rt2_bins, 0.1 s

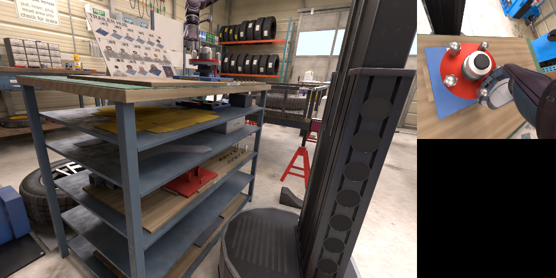R 494 -177 982, 14 -35 -93, -35 86 -37, 17, tips 13 24 104, 20 54 105, 5 54 105, -8 34 54, -17 33 48. Base. Camera 126 707 891, 29 -91 -30, -95 -32 5

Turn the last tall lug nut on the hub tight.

0 128 128 128 128 128 119 249 128 129 128 128 127 127 128 126 127 128 128 128 128 128 128 128 128 128
